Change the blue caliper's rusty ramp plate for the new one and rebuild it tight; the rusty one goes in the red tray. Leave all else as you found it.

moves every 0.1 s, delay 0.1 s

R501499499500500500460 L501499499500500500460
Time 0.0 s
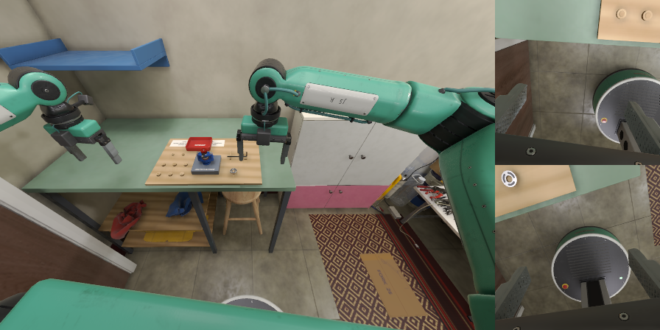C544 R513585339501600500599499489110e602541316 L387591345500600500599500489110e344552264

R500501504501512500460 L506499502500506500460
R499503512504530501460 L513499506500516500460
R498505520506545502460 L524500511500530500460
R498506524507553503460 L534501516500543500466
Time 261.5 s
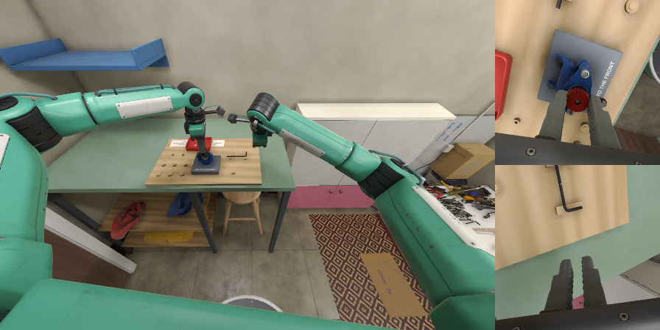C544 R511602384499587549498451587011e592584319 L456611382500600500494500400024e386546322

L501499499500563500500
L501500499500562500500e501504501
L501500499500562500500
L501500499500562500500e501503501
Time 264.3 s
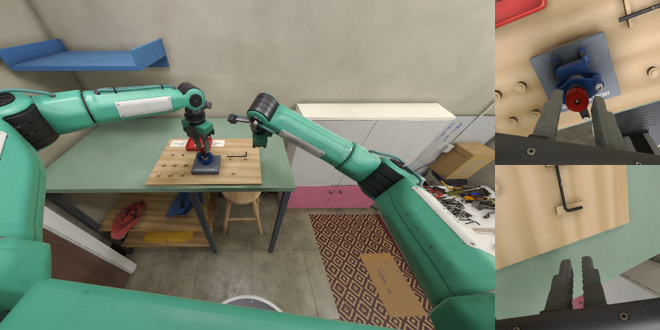C544 R511602384499587549498451587011e592584319 L456611382500600500596500471032e386543322

L501499499500437500500
L501499499500438500500
L501499499500438500500e503495501
L501499499500437500500
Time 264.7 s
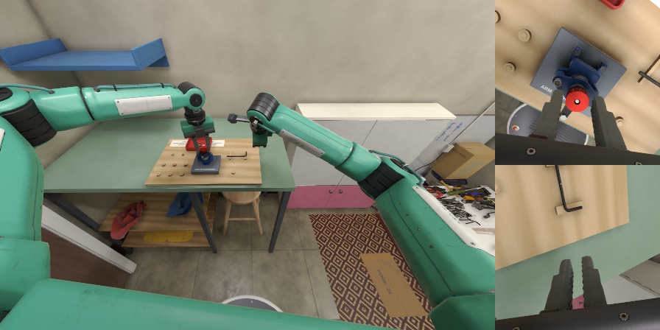C544 R511602384499587549498451587011e592584319 L456611382500600500582500557032e387541321

L501498499500437500500e504494501
L500499498500437500500
L501498498501442500500e503494500
L501499498501463500500
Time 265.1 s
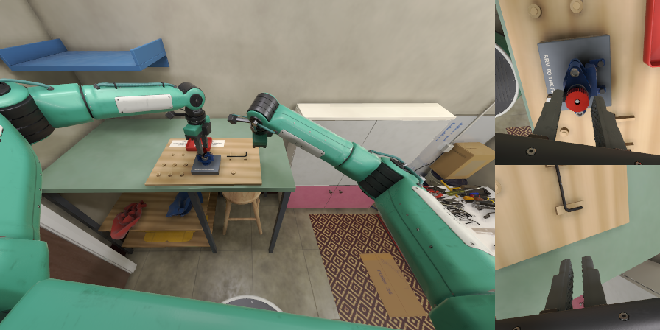C544 R511602384499587549498451587011e592584319 L456611382500600500506500600032e388538321

L501499499500485500500
hold
hold
hold
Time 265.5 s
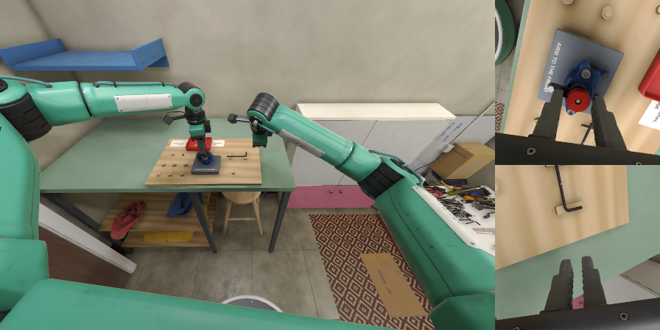C544 R511602384499587549498451587011e592584319 L456611382500600500483500599032e388537321

hold
L501499499500525500487
L501499499500550500500e501505502
L501499499500562500500
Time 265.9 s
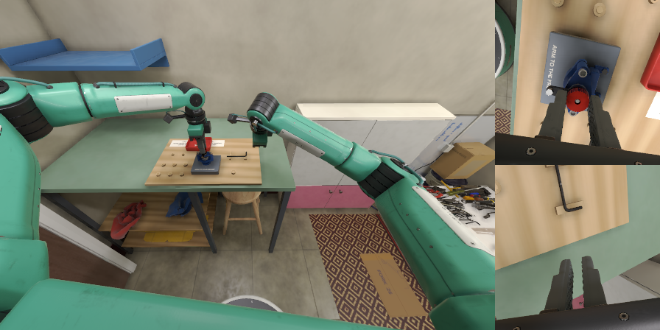C544 R511602384499587549498451587011e592584319 L457611382500600500517500598024e388539321

L501499499500563500500
L501499499500563500493e500508502
L501499499500563500504
L501499499500562500500e501506502
